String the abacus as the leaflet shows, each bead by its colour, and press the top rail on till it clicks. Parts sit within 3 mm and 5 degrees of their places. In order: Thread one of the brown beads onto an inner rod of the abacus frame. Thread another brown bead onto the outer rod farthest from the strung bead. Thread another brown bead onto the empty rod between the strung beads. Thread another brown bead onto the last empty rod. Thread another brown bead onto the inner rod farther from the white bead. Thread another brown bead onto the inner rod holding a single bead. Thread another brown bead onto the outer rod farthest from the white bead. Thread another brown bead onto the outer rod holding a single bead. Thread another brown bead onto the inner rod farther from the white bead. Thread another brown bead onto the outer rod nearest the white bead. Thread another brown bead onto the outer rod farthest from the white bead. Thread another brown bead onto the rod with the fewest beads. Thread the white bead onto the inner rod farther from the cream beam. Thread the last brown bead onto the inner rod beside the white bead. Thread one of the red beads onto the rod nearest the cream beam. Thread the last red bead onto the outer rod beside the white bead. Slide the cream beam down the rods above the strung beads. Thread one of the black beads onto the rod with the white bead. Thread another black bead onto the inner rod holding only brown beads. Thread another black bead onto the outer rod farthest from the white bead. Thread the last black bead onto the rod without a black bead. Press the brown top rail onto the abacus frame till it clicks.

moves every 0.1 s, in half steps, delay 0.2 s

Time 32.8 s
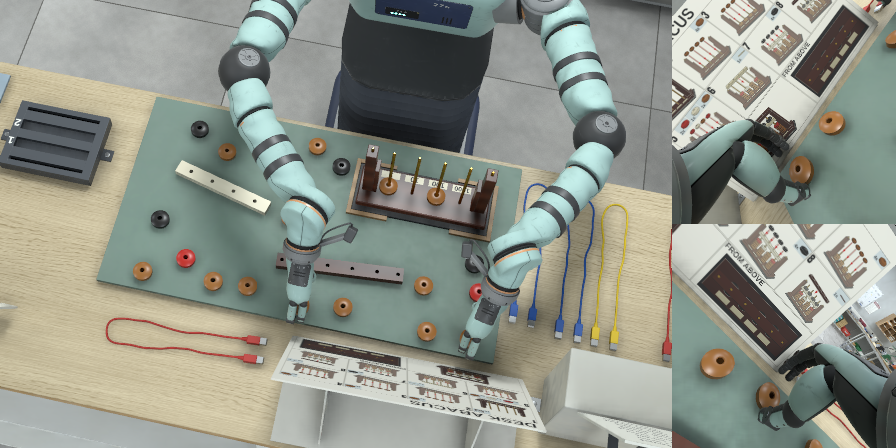C566 R502916403500600500478500402047t513509604i518569605m503569605e475867494 L577915389500600500538500592049t513492605i518430606m503430605e632874469

R499506504t500504500i500495500m500495500
Rt500504500i500495500m500495500
Rt500504500i500495500m500495500
R500496503t500504500i500495500m500495500
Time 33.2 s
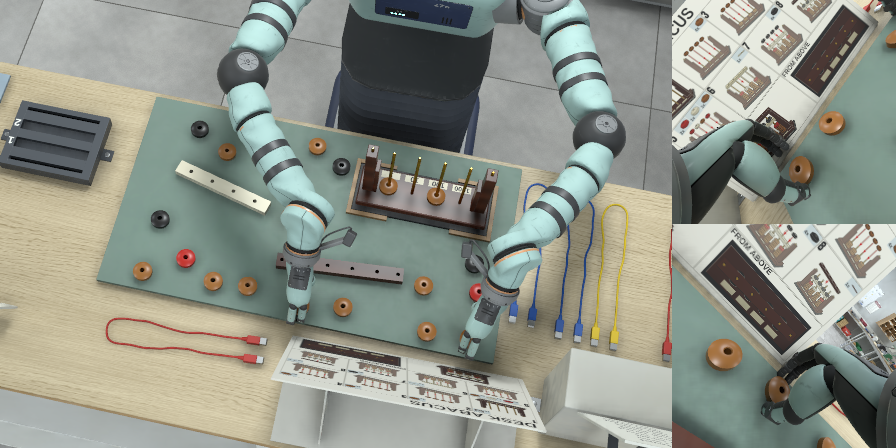C566 R502921403500600500478500402034t513515604i518562605m503562605e474869494 L577915389500600500538500592049t513492605i518430606m503430605e632874469

R500494503t500499500i500495500m500499500
R501488506t500504499i500498499m500499499
R503472507t501511498i500496499m501497499
R506452509t501517496i500493498m501495498
